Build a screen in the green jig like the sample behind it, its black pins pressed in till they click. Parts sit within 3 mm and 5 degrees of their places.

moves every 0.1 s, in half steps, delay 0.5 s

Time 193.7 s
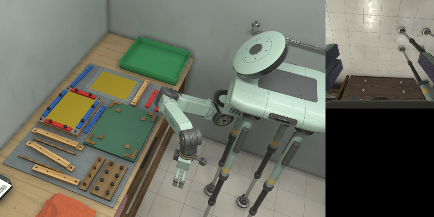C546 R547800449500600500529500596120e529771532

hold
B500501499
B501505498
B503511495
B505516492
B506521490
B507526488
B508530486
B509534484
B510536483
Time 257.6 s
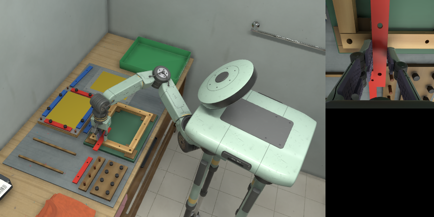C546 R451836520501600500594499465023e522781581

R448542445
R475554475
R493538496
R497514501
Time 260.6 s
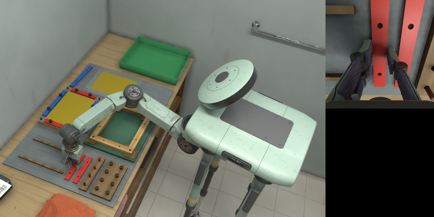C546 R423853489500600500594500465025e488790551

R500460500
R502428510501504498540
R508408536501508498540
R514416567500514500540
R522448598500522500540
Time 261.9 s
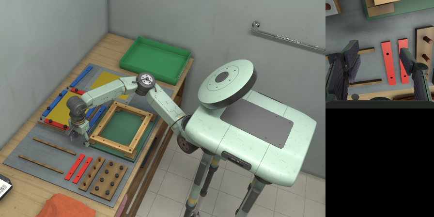C546 R429832515500600500584500445072e504779566

R530502627501544498500
R529500629501544498500
R529500624502544501500
R530502627502544501500
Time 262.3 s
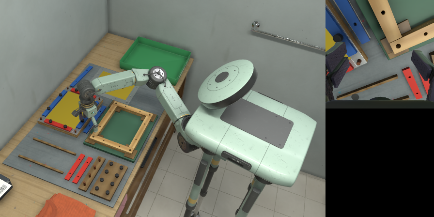C546 R436832542500600500564500423107e518779578

R529502624500542500500
R530500627501542498500
R529500629503540499500
R528500626502538501500
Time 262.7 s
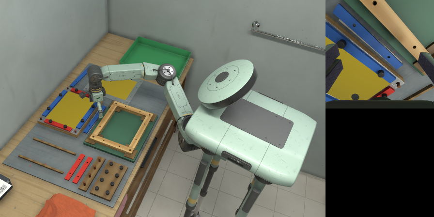C546 R442832570501600499536499407120e531779585

R528500626502534501500
R528502626503532499500
R525502618503528499500
R523502605502524501500
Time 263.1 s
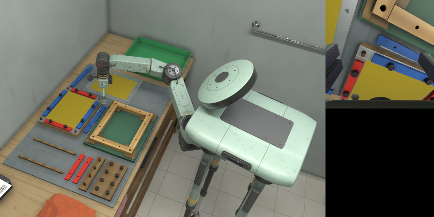C546 R449833597500600499504499400120e538781588

R518500582502516501500
R506500540503508499500
R499498511503502499500
hold
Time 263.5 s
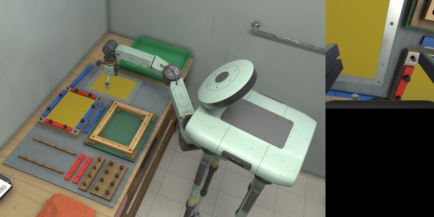C546 R455833625500600499478499403120e537784589

hold
R498526499
R498552499
R498574499
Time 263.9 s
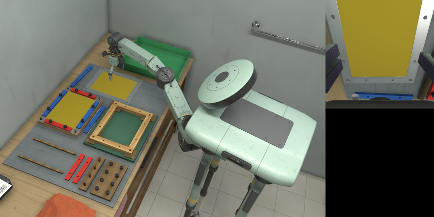C546 R459833642500600499465499406120e529787587

R498576499
R500572500502500501500
R500558500
R500542500
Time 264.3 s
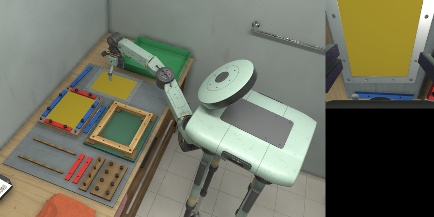C546 R459834642500600500465500406120e530788587

R500528500
R500520500
R503516499
R519510494
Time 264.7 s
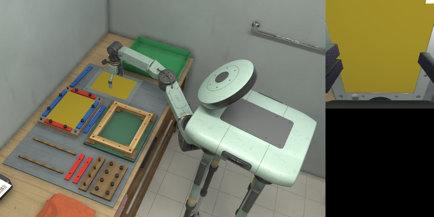C546 R459850642500600500465500406120e533794590

R539510487
R558510481
R567510477
R570508476
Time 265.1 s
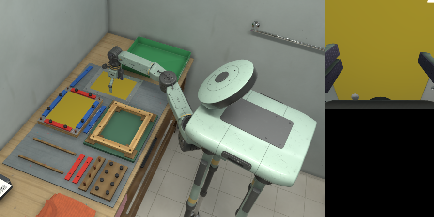C546 R459857641500600500465500406120e534798591

R570508476
R570508476
R570508476
R570508476
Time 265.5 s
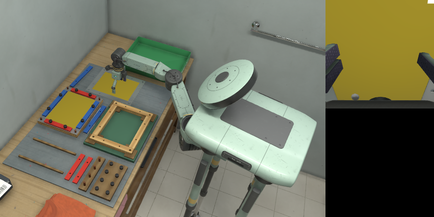C546 R465857639500600501465501406120e544796594

R567508477
R567508477
R570508476
R570508474
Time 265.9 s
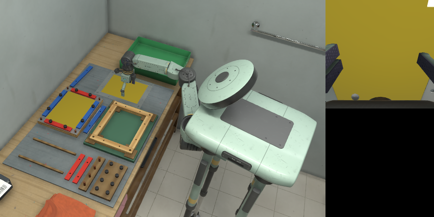C546 R480857634499600501465501406120e562792595

R572508475
R570508476
R570508476
R570508476e562488472
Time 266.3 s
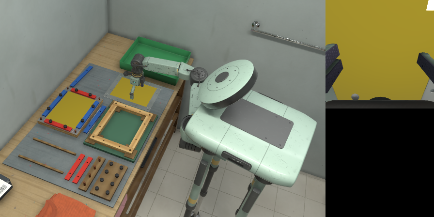C546 R493857629499600501465501406120e577790594

R570508476
R570508476
R570508476
R559508479
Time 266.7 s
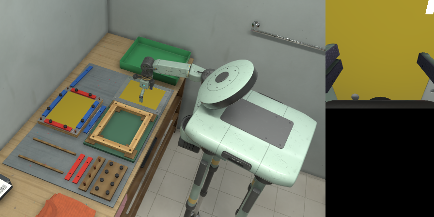C546 R508857624499600501465501406120e592788590

R550508483
R539508487
R531508489
R517508493
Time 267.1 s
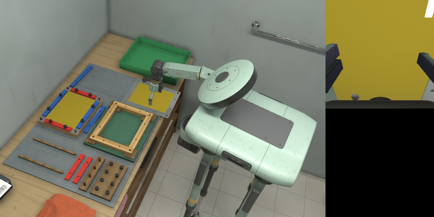C546 R522857619499600501465501406120e605785583

hold
hold
R503500499
R503488499
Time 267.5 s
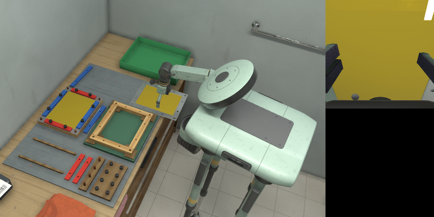C546 R532857615499600501465501406120e614784577

R502460501e502494496
R499428502e504500497
R491404504e494486499
R483388507500504500460e479468500
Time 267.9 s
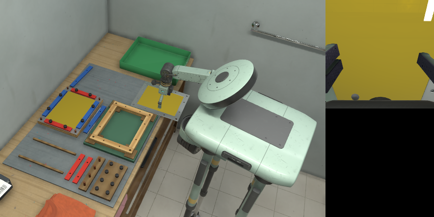C546 R534857614500600501465501406120e615784576

R469402511500522500460e465478515
R460422515498544499460e454482523
R455452517498560499460e450478521
R453472516500566500460e453494525
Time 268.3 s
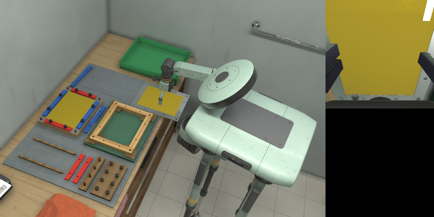C546 R534847614500600501465501406120e616783575

R453486516500570500460e455500526
R457496518500570500460e457506525
R459500517500570500460e460512524
R458502514500570500460e459500517
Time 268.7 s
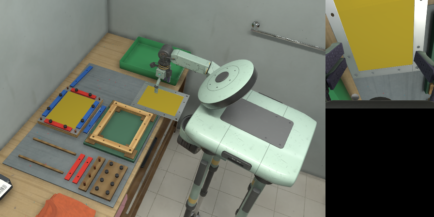C546 R527828617500600500446500416106e610779578

R458502514501570498460e459486510
R460500515503570499468
R460500515502570501500
R460498515502570501500e462508516
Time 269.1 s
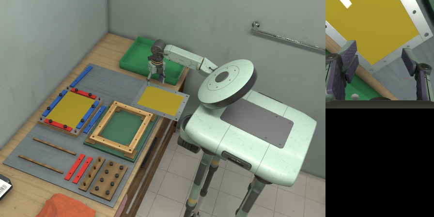C546 R518825620500600500411500454070e600778583

R458500514500570500500e458514519
R456502515500572500500e456502510
R455500517502570501500
R452498518502568501500
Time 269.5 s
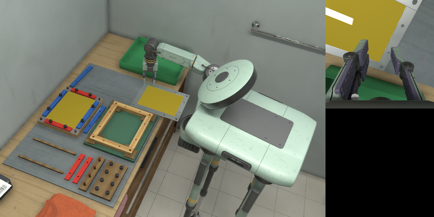C546 R509825624501600500400501504033e591776586

R449500518500568500500
R447500519500562500500
R466500513502540501500
R486500504
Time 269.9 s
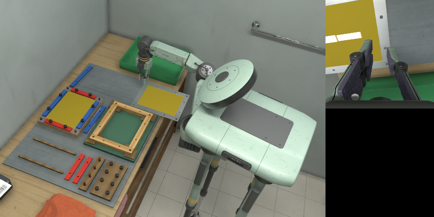C546 R500825627501600500416501554024e581777589

hold
hold
hold
B494500500
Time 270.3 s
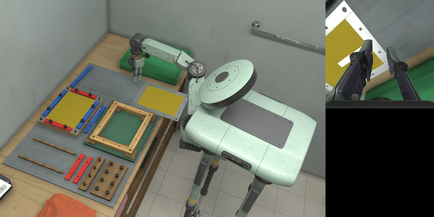C546 R489825631501600499449501586024e569775589

B483500500
B470500501
B459499501
B450499501
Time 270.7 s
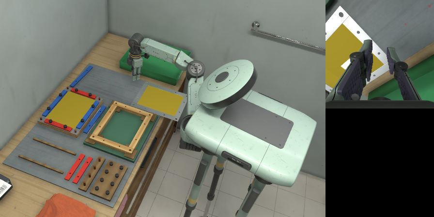C546 R488825631500600500452500588024e568775589

B443499502
B437499502
B435499502
B434499501
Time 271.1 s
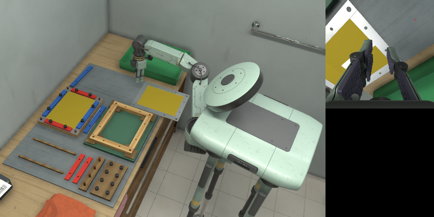C546 R496825626500600500452500588024e573775586

B437499501
B440499502
B447500502
B456500501
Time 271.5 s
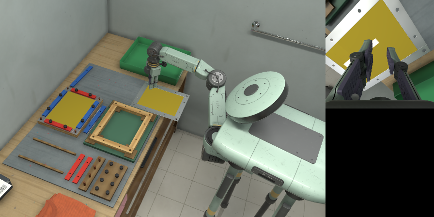C546 R517825613500600500451500587024e593775574

B466500501
B477499501
B490499500
hold
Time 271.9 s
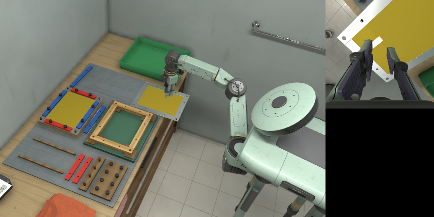C546 R540825599500600500451500587024e617775560

hold
hold
hold
hold
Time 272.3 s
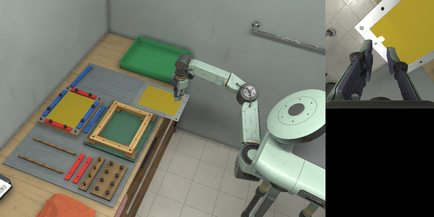C546 R551825592500600500451500587024e630775552

hold
R497504485483516523500
R494508469466532547500
R495508468456540556500
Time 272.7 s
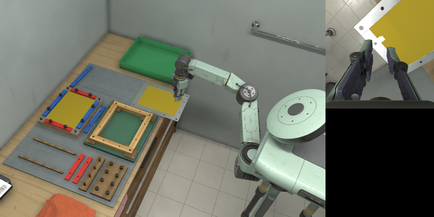C546 R550825592500600500451500587024e630775552

R492506468456540556500
R491504470456540558500
R492502473455540560500
R493502476455540560500
R493502478457540559500
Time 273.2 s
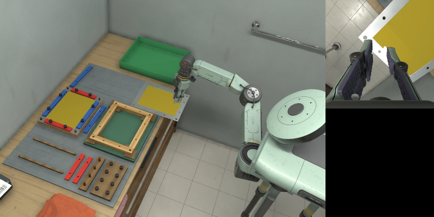C546 R550826589484598489460503592024e638779553

R495502479457540559500
R494502481456540558500e568642450
R496502482456540558500
R496502482458540557500e547624432
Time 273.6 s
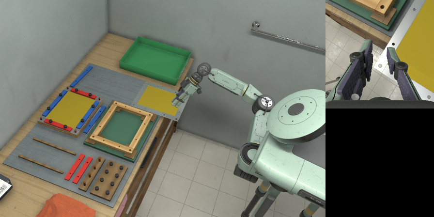C546 R548827583441576472483522596024e660797553

R498502483459542555500e543590432
R497506485460546549500e533580434
R498512487460556540500e525564441
R498512490463562530500
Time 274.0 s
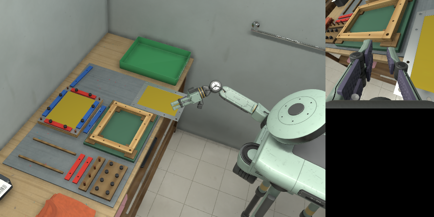C546 R546828579409535478496547588024e677823545

R501516489462566525500
R501516489462568525500
R502518492463566523500
R502520492463566523500e380626483
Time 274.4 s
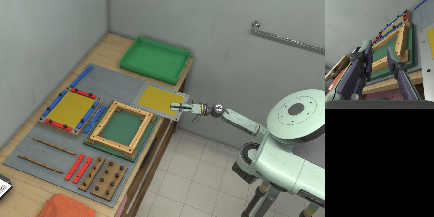C546 R546828575400493505498571570024e686845530

R501522489462568525500e340634473
R501528489462568525500e316624458
R501540489465564522500e322598443
R500552491472552519500e360564439
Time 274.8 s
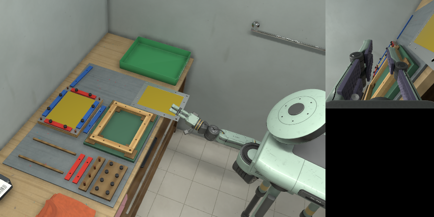C546 R545831572417481553509588546024e684859523

R498570495483532511500e434538449
R497582501494514503500e502516467
R500572509
R498556512
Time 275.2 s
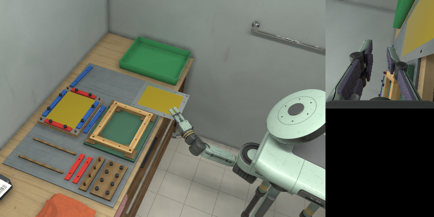C546 R546836570455490589507599515024e653885518

R494532520
R492510528
R491500534
R493500535
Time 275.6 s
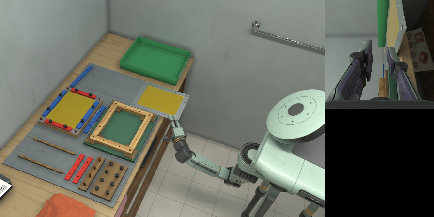C546 R546850569479500598500600500024e638894507

R494498533
R495498527500500500476
hold
R498500504
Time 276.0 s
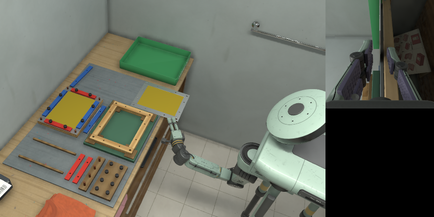C546 R545857573479500598500600500024e640894507

hold
hold
hold
hold
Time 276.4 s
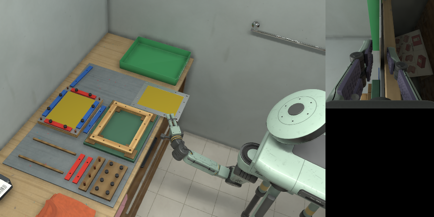C546 R543857580479500598500600500023e638893509

hold
hold
hold
R501480498
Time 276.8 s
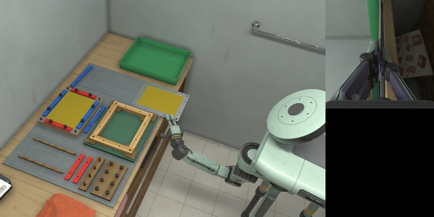C546 R543857580479500598500600500002e638893509

R500458500e488492518
R500442500e482488529
R498436499504496502500e485486533
R491438495504484502500e506484528
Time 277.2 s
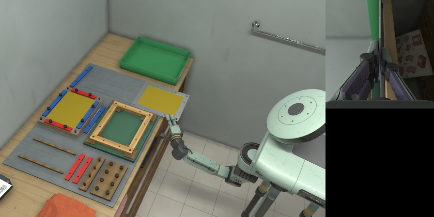C546 R543857580479500598500600500002e638893509

R485446490504470500500e531482523
R478464486504456500500e558482515
R472484480502448501500e578478512
R468492479502444501500e588464518
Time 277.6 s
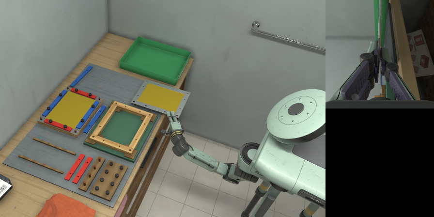C546 R543848580479502598500600498002e635892512

R469496477502444501500e591450526
R471500478502444501500e590436535
R473502479499444502500e587416544
R475502480499444502500e579398551
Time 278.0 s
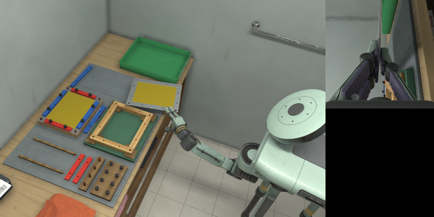C546 R539839578454500589501600500002e641888518

R473502479500444500500
R473502479502444501500
R473500479502444501500
R473500479500444500500
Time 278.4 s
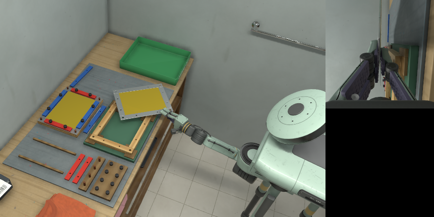C546 R533838573421500562501600501002e661877524

R471500478500446500500
R473510479500454500500e448408547
R475520480500464500500e449458532
R484528487500482500500e466496516
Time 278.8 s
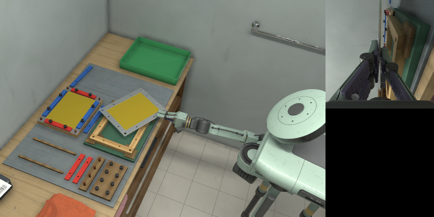C546 R527839568403500523500600501002e675851536

R494530494499494502500e486512506
R502524501e498518499
R502518501499500502510e501516498
R500512500500500500503e501512498
